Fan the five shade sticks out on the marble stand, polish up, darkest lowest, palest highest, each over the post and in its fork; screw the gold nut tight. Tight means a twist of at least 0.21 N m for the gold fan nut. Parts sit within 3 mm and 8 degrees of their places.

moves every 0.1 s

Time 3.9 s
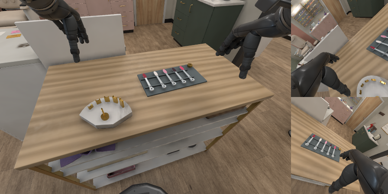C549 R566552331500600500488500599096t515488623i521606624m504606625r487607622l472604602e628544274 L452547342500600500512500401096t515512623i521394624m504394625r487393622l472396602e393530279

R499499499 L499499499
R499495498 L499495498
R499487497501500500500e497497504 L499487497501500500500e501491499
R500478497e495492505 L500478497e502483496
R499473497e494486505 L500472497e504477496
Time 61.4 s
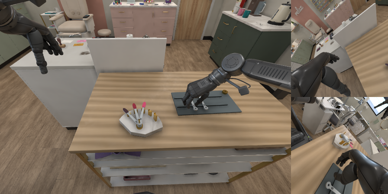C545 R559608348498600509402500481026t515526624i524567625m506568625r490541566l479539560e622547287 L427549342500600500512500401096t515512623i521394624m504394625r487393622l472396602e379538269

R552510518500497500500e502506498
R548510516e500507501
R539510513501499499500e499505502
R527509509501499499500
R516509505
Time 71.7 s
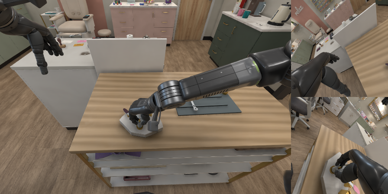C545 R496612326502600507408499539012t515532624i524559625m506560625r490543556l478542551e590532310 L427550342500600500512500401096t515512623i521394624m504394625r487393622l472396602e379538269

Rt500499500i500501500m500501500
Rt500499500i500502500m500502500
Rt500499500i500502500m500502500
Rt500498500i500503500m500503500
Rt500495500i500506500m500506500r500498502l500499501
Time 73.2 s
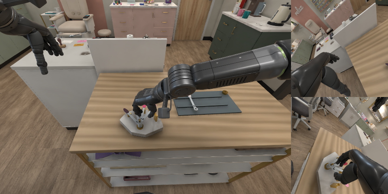C545 R504600329502600507406500534026t515527624i524567626m506568625r490541565l479539559e597526304 L427550342500600500512500401096t515512623i521394624m504394625r487393622l472396602e380538269

R553500520501487500500r500499501e543517476
R553503520501485500500
R553505520501485499500
R552507519501485499500
R551510519501485499500
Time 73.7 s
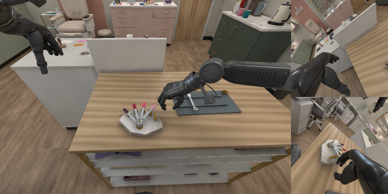C545 R531603339500600509401499510026t515527624i524567626m506568625r490540566l479539560e616538292 L427550342500600500512500401096t515512623i521394624m504394625r487393622l472396602e379538269

R551512519500485499500e514518488
R551513519501484500500
R550514519501484500500
R549514519501485499500
R545513517501488499500
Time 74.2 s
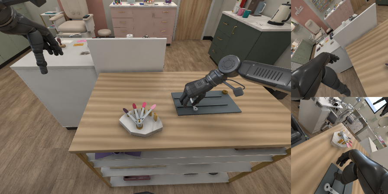C545 R557610349498600510401500483026t515527624i524567626m506568625r490540566l479539560e621547288 L427549342500600500512500401096t515512623i521394624m504394625r487393622l472396602e379538269

R537512514501492499500e499506502
R526511510e498503503
R515509506e498503503
R507508502500500500500e499502501
R503507500
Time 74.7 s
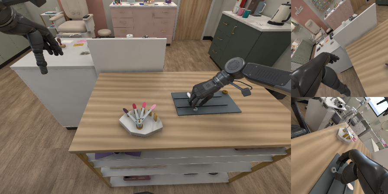C545 R567616353497599510402499479026t515527624i524567626m506568625r490540566l479539560e620550289 L427550342500600500512500401096t515512623i521394624m504394625r487393622l472396602e379538269

R501504500
R499502499
R499501499
hold
R500499499
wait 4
R499498499
hold
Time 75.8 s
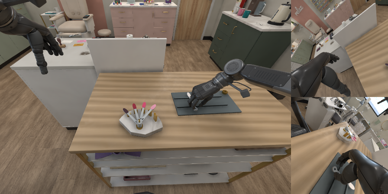C545 R567617354498599510402500479026t515527624i524567626m506568625r490540566l479539560e620551289 L427550342500600500512500401096t515512623i521394624m504394625r487393622l472396602e379538269

hold
hold
R499503498
R500508498
R500511498
R500510499
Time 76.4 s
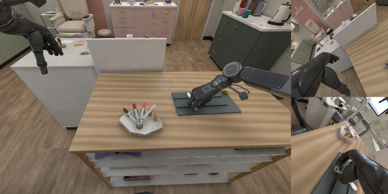C545 R567621353498599510402500479026t515527624i524567626m506568625r490540566l479539560e620552289 L427550342500600500512500401096t515512623i521394624m504394625r487393622l472396602e379538269

R499507499
R500504499
hold
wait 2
Rt500505500i500494500m500495500
hold
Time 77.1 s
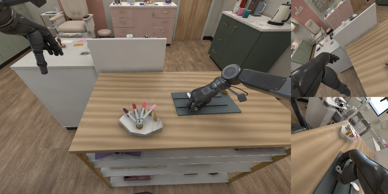C545 R567623353498599510402500479024t515527624i524566626m506567625r490540566l479539560e620553290 L427550342500600500512500401096t515512623i521394624m504394625r487393622l472396602e379538269

Ri500494500m500495500
Rt500504500i500494500m500495500
Rt500499500i500499500m500495500
Rm500494500
Rt501506499i499496499m500498499
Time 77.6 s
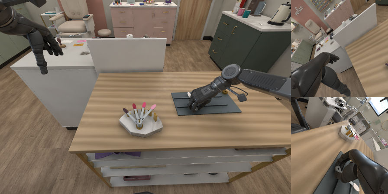C545 R567623353498599510402500479016t515529625i524561626m506559626r490540566l479539560e620553290 L427550342500600500512500401096t515512623i521394624m504394625r487393622l472396602e379538269

Rt501514497i499493498m500497498r500501498l500501498
Rm500498498r500500497l501500497
Ri499493498m500496498
Rt501512496m500495497r500500497l501500497
R499498499i499492497r500500497
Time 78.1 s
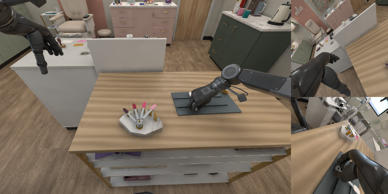C545 R567623353498599510402500479013t515532625i524560626m506560625r490540563l479539556e620553290 L427550342500600500512500401096t515512623i521394624m504394625r487393622l472396602e379538269

R499496499t501512496l500500498
R499493499r500500497l500500498
R499485499t501513496m500495498l500500498
R498475499i498493498r500501497l500501498
R492467496500503500500t501514496l500501498
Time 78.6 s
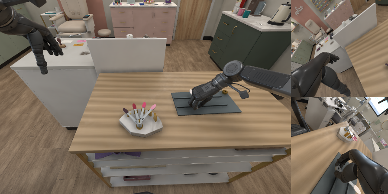C545 R567617353498599510402500479012t515532624i524559625m506560625r490540559l479540553e620551289 L427550342500600500512500401096t515512623i521394624m504394625r487393622l472396602e379538269

R482463492500509500500e506484491
R472466488500514500500t501514495i498492497r500501499l500501499e506483491
R465471485500518500500t501514495i498491497m500494497l500501499
R462480484500519500500r499501499
R459485483500519500500
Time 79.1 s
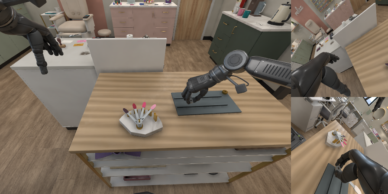C545 R553602348500599510400500503012t515533624i524559626m506560625r490542557l478541551e623544285 L427550342500600500512500401096t515512623i521394624m504394625r487393622l472396602e379538269

R458491483500520500500t501516495i498491497m500493498r499501499e495485503
R457494482500520500500e491481507
R457497482500520501500r500501499
R457498482500520501500m499493497
R458499482500520501500
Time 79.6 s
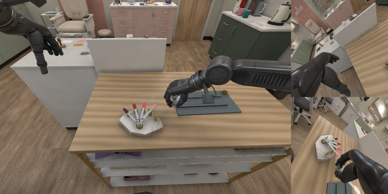C545 R531600339504599510407500538012t515533624i524559626m506560625r490543556l478541551e618535289 L427550342500600500512500401096t515512623i521394624m504394625r487393622l472396602e379538269

R458499482500520500500
R458499483500520500500
R457498483500520501500
R457499483500519501500e456487528
R457499482500518501500e448487527
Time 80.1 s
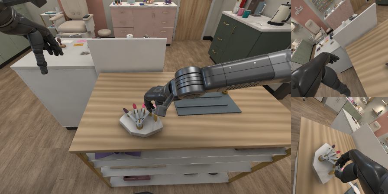C545 R509600331507599507425500567011t515533624i524559626m505560625r490543556l478541551e599527303 L427550342500600500512500401096t515512623i521394624m504394625r487393622l472396602e379538269

R462501484500514500500e452492523
R471504487500508500500
R482506492
R493507496
R499506498
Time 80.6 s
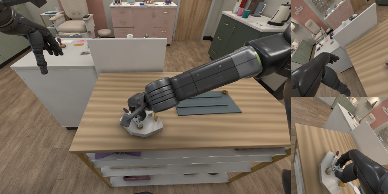C545 R496602325508599506435500576011t515533624i524559626m505560625r490543556l478541551e583526311 L427550342500600500512500401096t515512623i521394624m504394625r487393622l472396602e380538269

hold
hold
hold
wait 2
R502499500
R503499500
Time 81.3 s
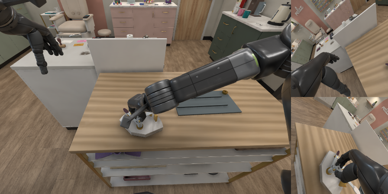C545 R496603325508599506435500576011t515533624i524559626m505560625r490543556l478541551e582526311 L427550342500600500512500401096t515512623i521394624m504394625r487393622l472396602e379538269

hold
hold
hold
Ri498490496
hold
hold
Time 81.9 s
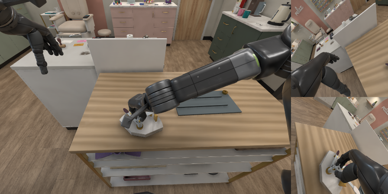C545 R496603325508599506435500576011t515533624i524559625m505560625r490543556l478541551e583527311 L427550342500600500512500401096t515512623i521394624m504394625r487393622l472396602e379538269

hold
hold
R501500499500499501500
R502501499499497503500
R502502499498496504500
R502503500
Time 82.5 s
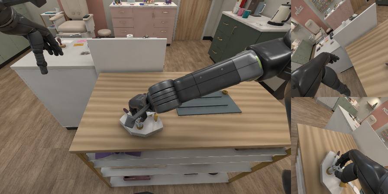C545 R496604325504600505432499574011t515533624i524559625m505560625r490543556l478541551e585528310 L427550342500600500512500401096t515512623i521394624m504394625r487393622l472396602e379538269

R501503500
R501504499
R501504499
R501504499
R501504499
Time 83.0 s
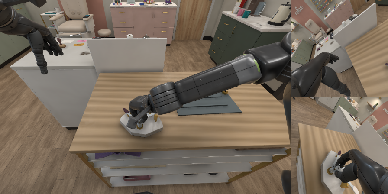C545 R496606326504600505432499573011t515533624i524559625m505560625r490543556l478541551e586530311 L427550342500600500512500401096t515512623i521394624m504394625r487393622l472396602e379538269

R501505499
R501504499
R501504499
R501504499
R501505499
